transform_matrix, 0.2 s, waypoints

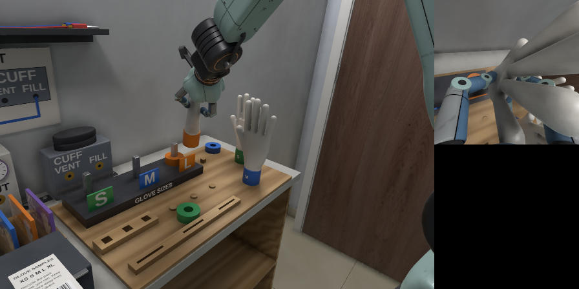R 538 -227 206, 54 -52 -66, -69 -72 0, 26, tips 0 -26 147, 14 11 145, -16 11 145. Camera 83 372 424, 50 -77 -40, -82 -57 7
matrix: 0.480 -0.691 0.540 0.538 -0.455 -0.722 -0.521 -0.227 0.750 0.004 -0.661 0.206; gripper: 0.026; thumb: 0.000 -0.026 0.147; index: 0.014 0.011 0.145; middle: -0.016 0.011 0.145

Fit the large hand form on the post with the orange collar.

matrix: 0.316 -0.873 0.373 0.543 -0.570 -0.489 -0.660 -0.211 0.758 -0.004 -0.652 0.220; gripper: 0.012; thumb: 0.000 -0.011 0.140; index: 0.013 -0.002 0.141; middle: -0.015 0.000 0.141
